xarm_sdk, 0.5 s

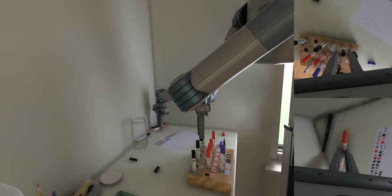R 550 -544 29, 9 -9 -99, -72 69 -13, 15. L 324 -121 144, 0 0 -100, -2 -100 0, 33. Base. Camera 476 742 530, 12 -97 -21, -99 -11 -8
right.set_servo_cartesian([549.6, -543.5, 29.5, -172.8, -0.1, -133.9])
right.set_gripper_position(102)
left.set_servo_cartesian([323.6, -120.9, 144.3, 179.8, 0.2, -0.9])
left.set_gripper_position(219)
base.move(0.0, 0.0, 0.0)

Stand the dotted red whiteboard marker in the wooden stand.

right.set_servo_cartesian([547.8, -432.7, 111.8, -155.8, -17.4, -106.0])
right.set_gripper_position(61)
left.set_servo_cartesian([396.6, -110.5, 228.8, 174.3, 0.4, -24.3])
